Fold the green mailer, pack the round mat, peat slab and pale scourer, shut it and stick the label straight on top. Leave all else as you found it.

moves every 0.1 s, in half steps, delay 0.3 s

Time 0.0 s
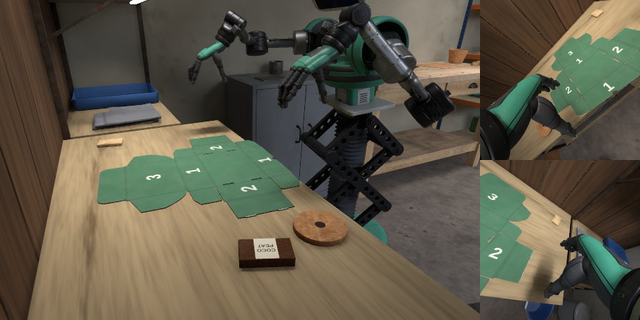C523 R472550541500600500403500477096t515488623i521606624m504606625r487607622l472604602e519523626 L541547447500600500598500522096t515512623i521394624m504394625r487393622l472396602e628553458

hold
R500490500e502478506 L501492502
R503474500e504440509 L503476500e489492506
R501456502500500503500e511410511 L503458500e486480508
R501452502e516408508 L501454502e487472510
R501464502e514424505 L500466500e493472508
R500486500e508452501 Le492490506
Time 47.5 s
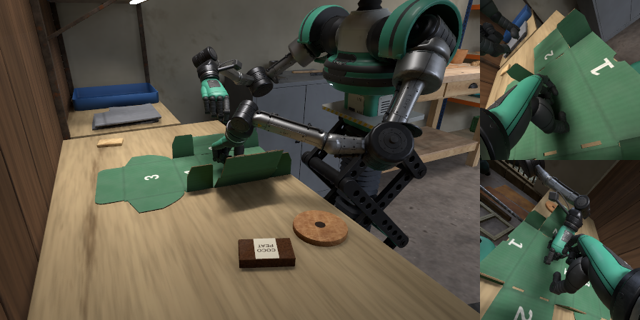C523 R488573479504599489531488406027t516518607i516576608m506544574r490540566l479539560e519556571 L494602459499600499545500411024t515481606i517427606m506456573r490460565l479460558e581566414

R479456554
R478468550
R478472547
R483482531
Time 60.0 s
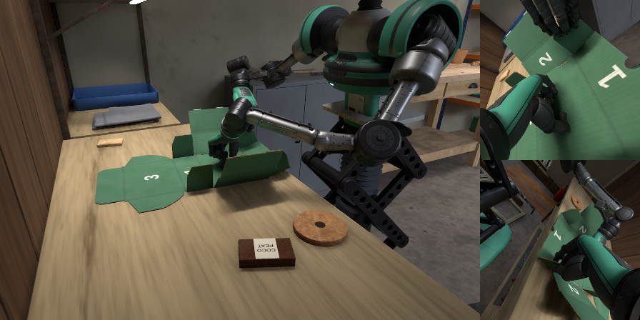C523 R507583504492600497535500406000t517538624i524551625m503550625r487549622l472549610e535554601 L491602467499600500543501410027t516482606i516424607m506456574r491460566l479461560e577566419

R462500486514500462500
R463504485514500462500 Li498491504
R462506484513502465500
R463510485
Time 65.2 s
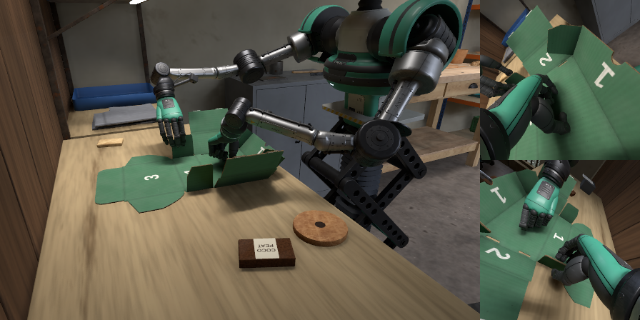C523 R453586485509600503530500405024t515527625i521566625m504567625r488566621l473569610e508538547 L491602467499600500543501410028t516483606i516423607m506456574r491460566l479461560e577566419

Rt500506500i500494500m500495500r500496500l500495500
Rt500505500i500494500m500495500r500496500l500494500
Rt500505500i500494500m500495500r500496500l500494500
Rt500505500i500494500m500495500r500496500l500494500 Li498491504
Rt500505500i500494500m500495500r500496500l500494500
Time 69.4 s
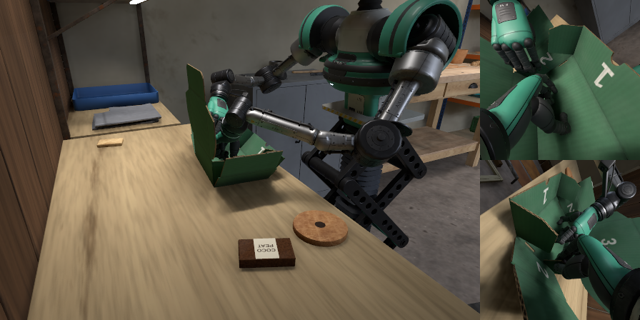C523 R478589492458589484536500407000t514541624i519553626m504554625r488553621l471550609e530557591 L492600466500600500543500410032t517484607i515419610m506456574r491460566l479461560e577565418

L528430468498502507500
L548452454494504512500
L563472441494506515500
L571482435493506518500
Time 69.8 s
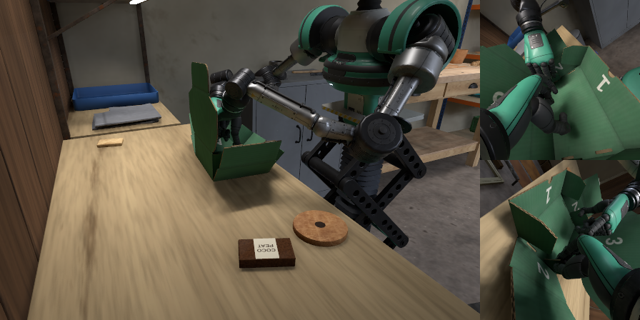C523 R479590493459590484535500406000t515541624i519553626m504553625r488552621l473551609e530557591 L493581463500600499542500409029t516483607i516422609m506456574r491460566l479461560e574560414

Rr500499499l500498499 L576488432492506519500
L578490430492506519500
L578492430492508519500
L577492429492508519500
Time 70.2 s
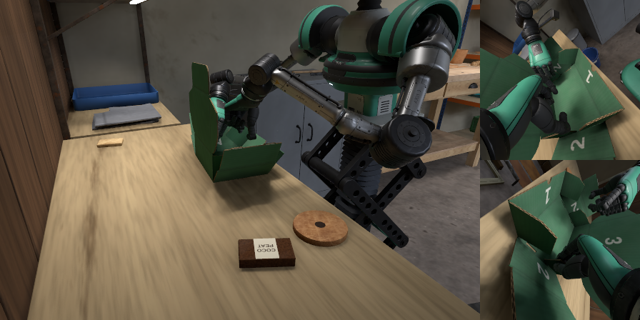C523 R479590493460590484535500406000t515541624i519553626m504553625r488552621l473551609e530557591 L502574454491599496540500408028t516483606i516423608m506456574r491460566l479461560e587560404

L560494444494506515500
L531496471
L507500492498500501500
Rr500500501l500498500
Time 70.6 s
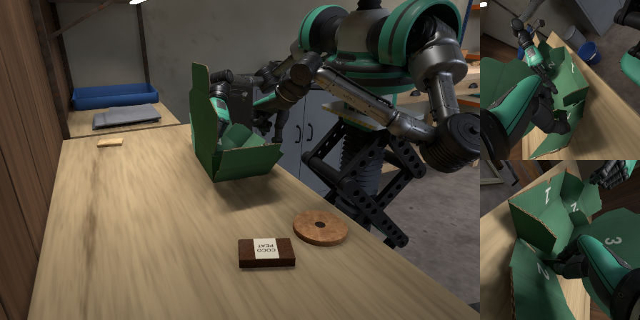C523 R479590493460590484535500406000t515541624i519553626m504553625r488552620l472550609e530557591 L519571438474596491535500406028t516483606i516423608m506456574r491460566l479461560e609556394

hold
hold
Ri501481491r500498499
L498500501
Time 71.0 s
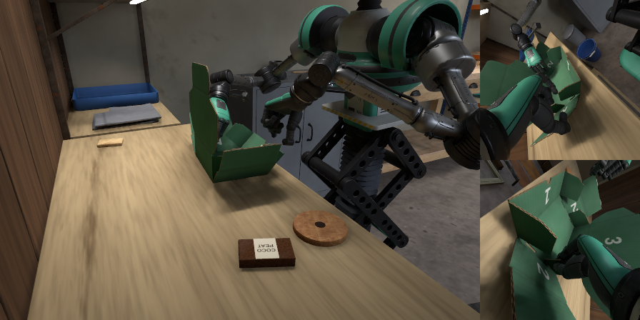C523 R479590493460590484535500406000t515541624i519553626m504553625r488553620l472550609e530557591 L523570434471595489534500406028t516483606i516423608m506456574r491460566l479461560e616553392

L500500503
hold
hold
hold
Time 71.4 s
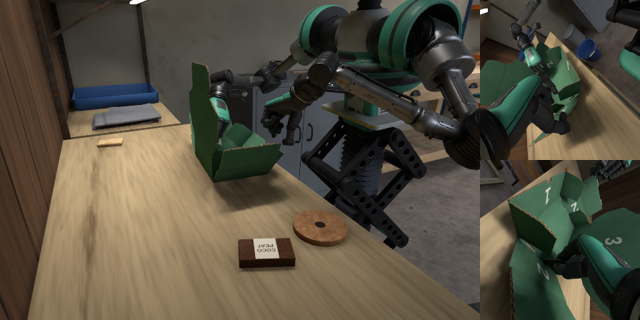C523 R479590493460590485535500406000t515541624i519554626m504553625r488553621l472550609e530557591 L523570434471595489534500406028t516483606i516423608m506456574r491460566l479461560e616553392

Lt504498501i500497502m500500501
Lt526485504i500481507m499501515r499501505l500500501
Lt546465497i502461506m498471545r498493531l499500516
Lt547447483i508446491m498418543r494453553l493479540
Rt507529486m501496499r500499500l499499499 Lt524438469i509458485m499399512r493408533l482436536
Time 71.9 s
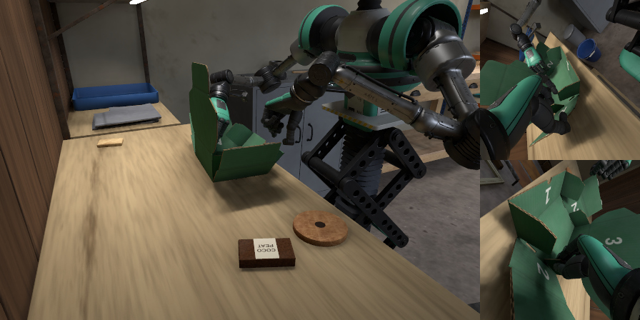C523 R479590493460590485535500406000t515541624i519554626m504553625r488552621l472550609e530557591 L524570435471595489534500406028t517482607i516422608m506456575r491460566l479461560e616553392

Lt495446469i508478487m500426485r493410501l480421509
Lt486466479i504492493m501469482r499447481l488445489
Lt489486491i502500500m500493494l498480488
Lt496498500i499517510m500508505r501500500
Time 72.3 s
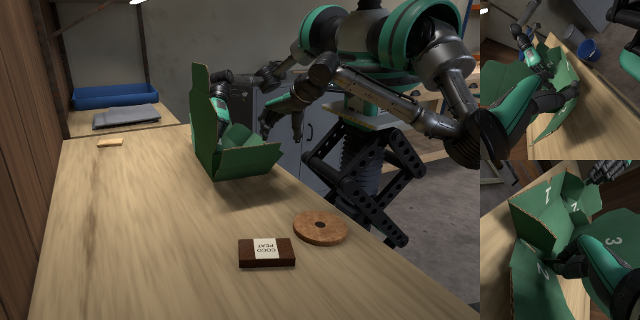C523 R479590493460590485535500406000t515541624i519554626m504553625r488553621l472550609e530557591 L524570435471595489534500406041t573430594i522367606m504382624r484414622l472438601e616553392

Rr500498499l501498499 Lt502503503i498540513m500532513r502519510l502508505
Lt503505505i497550503m500552508r503542510l505526509
Lt504505504i498538494m500547497r503549500l507539503
Lt503504503i499519493m500528493r502538492l505536494
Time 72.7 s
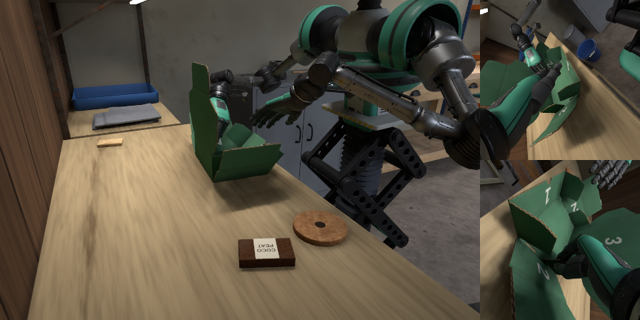C523 R479590493460590485535500406000t515541624i519554626m505554625r487553621l471550609e530557591 L524570435471595489534500406023t560398574i526365604m504355609r483362604l460383591e616553392

Lt502502501i500507497l503521492
Lt501501501m500505498
hold
L499508498i500506495m500508494r500506495l501505495
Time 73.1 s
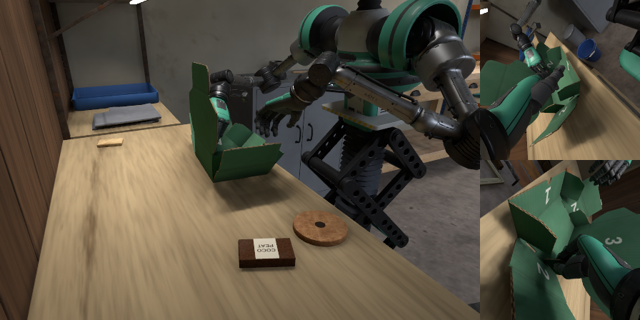C523 R479590493460590485535500406000t515541624i519554626m505553625r487552621l472550609e530557591 L523570435471595489534500406000t563403579i523415607m504408615r486411611l467418598e616553392

L499520496500502500500t499500500i500507495m500508494r500507495l500505495
L498532494i500506496m500507496r500506496l500505497
L497538492500504500500t498499500i500505498m500505497r500505497l500503498
L495536494t501500500i500502501m500502501r500502500l500502500
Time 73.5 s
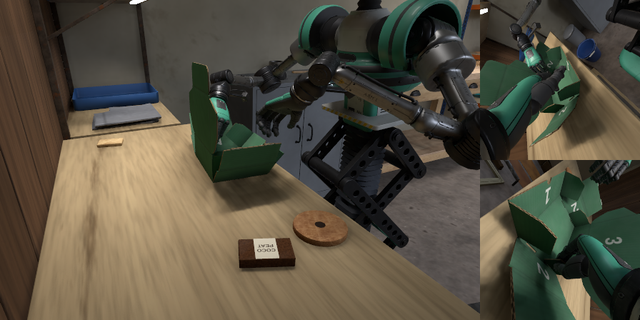C523 R479590493460590485535500406000t515541624i519554626m505553625r487552621l472550609e530557591 L523571435471595489534500406000t565404580i523421604m504418610r487423605l469432590e617553392

L494534495
L490528497
L489524499
L480516497m501500500
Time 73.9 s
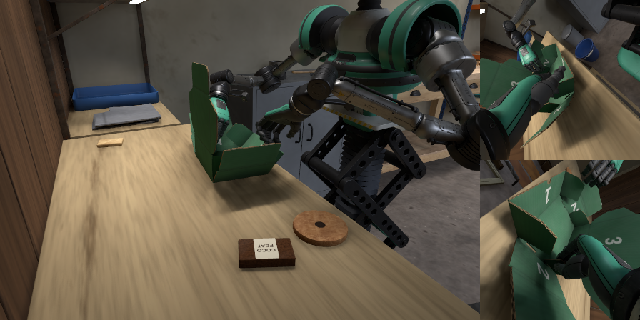C523 R479590493460590485535500406000t515541624i519554626m505553625r487552621l472550609e530557591 L523578433471595490532500405000t563404580i523428600m504425605r487431600l469437586e619554393

L472508496
L465504497
L465504497
L463508498
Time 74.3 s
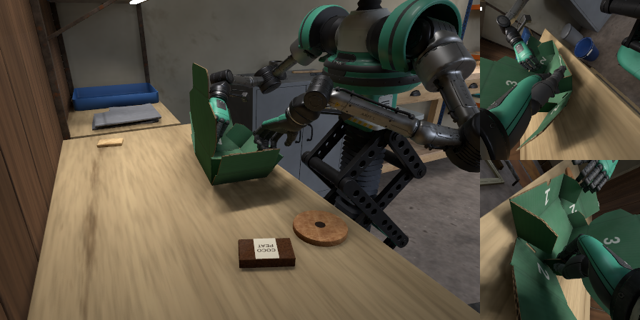C523 R479590493460590485535500406000t515542624i519554626m505553625r487552621l472550609e530557591 L522582433471595490532500405000t565404580i523428601m504425607r487430601l469438587e618556394

L464510495
Rt507528486i501480491r500499500 L465514497
L466514496t501501500
L468518497
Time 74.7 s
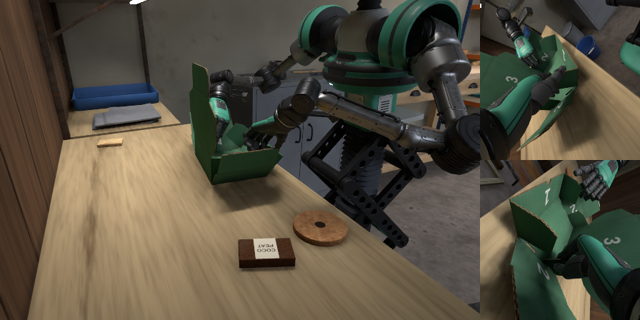C523 R479590493460590485535500406000t515542624i519554626m505553625r487552621l472550609e530557591 L514584432471595490532500405000t565404580i523428601m505425607r487430601l469438587e611558396

L471520495t499500500
L475520497
L478520501
L484514505
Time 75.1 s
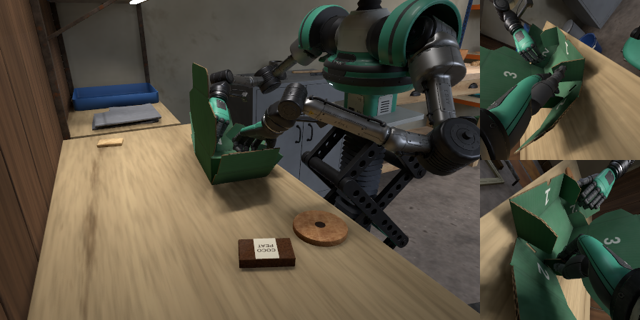C523 R479590493460590485535500406000t515542624i519554626m505553625r487553621l472550609e530557591 L508587431471595490532500405000t565405580i523428601m505425607r487430601l469438587e605560398

hold
Lr501500500
hold
hold
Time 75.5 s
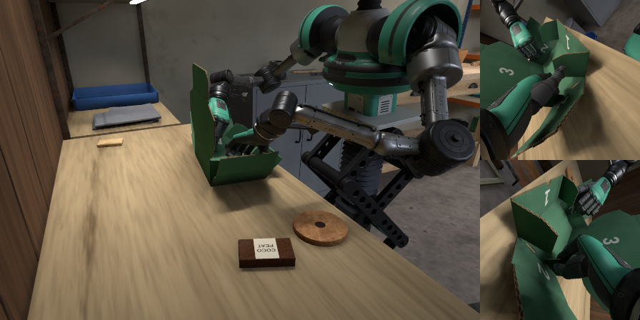C523 R479590493460590485535500406000t515542624i519554626m505553625r487553621l472550609e530557591 L503591431471595490532500405000t564404580i523428601m505425607r487430601l469438587e602561400

Rt506527487r501498499l500497499
L499494498
L500484500
L500462500
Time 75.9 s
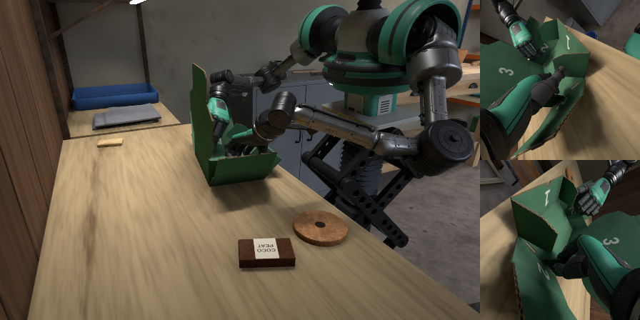C523 R479590493460590485535500406000t515542624i519554626m505553625r487553621l472550609e530557591 L503591431471595490532500405000t564404580i523428601m505425607r488430601l469438587e602561400

L498440501
L506428498500502500500
L519432495500504500500
L536446498500506500500
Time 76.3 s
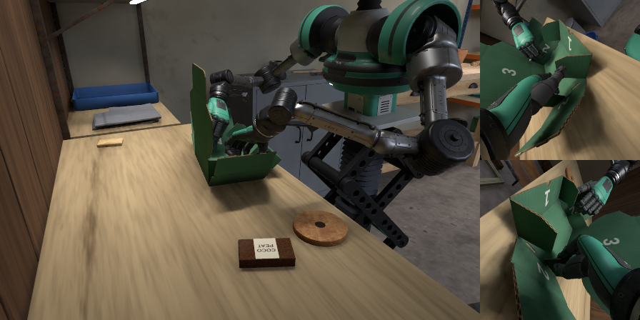C523 R479590493460590485535500406000t515542624i518554626m505553625r488552621l471549609e530557591 L503587431471595490532500405000t564404580i523428601m505425607r488430601l469438587e601560399

L549462505
Ri501479490r500499500 L564476514499504498500
L573484520
L560492519
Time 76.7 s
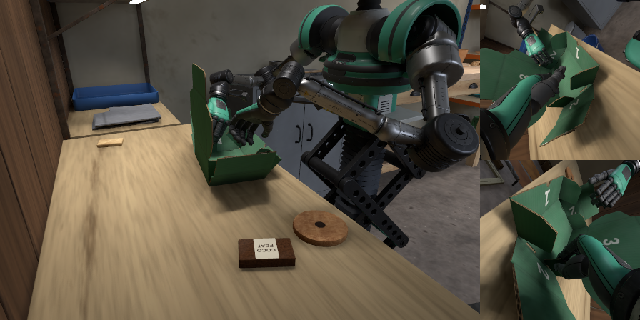C523 R479590493460590485535500406000t515542624i518554626m505553625r488552621l471549609e530557591 L507574431470595491530500405000t564404580i523428601m505425607r488430601l469438587e601556396

L533498510
Ri499480491m499496498l501498499 L507500502
hold
hold
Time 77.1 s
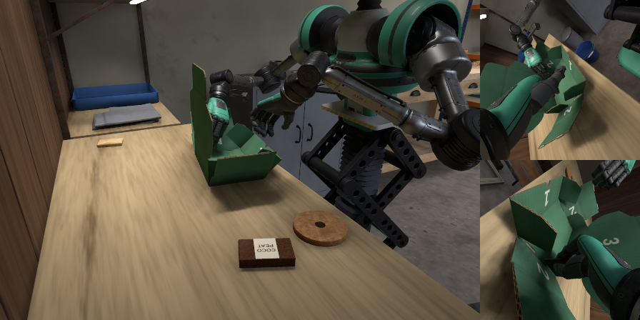C523 R478590493460590485535500406000t515542624i520554626m505553625r488552621l471549609e529557591 L520570434470595491528499404000t564404580i523428601m505425607r488430601l469438587e612554393

R502510503t504527487i496482492m500497498
L498502501
Ri495483493 L494514499
L488528497502498499500
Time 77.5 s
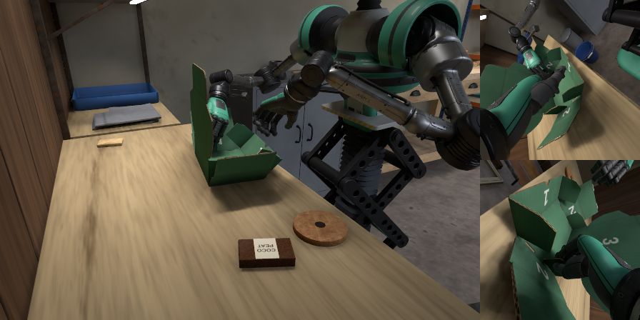C523 R478590493460590485535500406000t517541624i524554626m503553625r488552621l473550608e529557591 L521570434470595491528500404000t564404580i523428601m505425607r488430601l469438587e613554393

L485538497
Rt502528487i491485493m501498500 L485538497
L488536497
Ri494482491m501498499 L490532497
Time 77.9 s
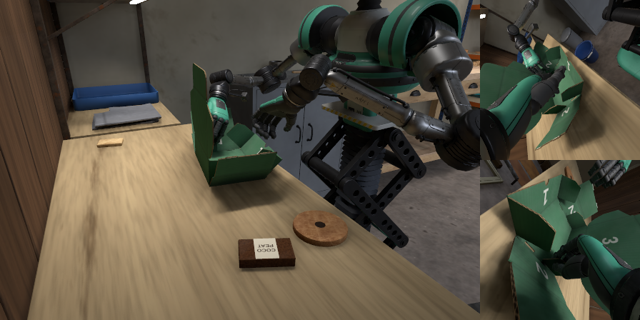C523 R478590493459590485535500406000t518540624i528553626m503553624r488552621l473550608e529557591 L520573434471595491529500404000t564404580i523428601m505425607r488430601l469438587e613554393

Rt506526488i500478490m500495498r500498499l502497499 L490528497
L486522498
L478514494500500500500m499500500
L471514495
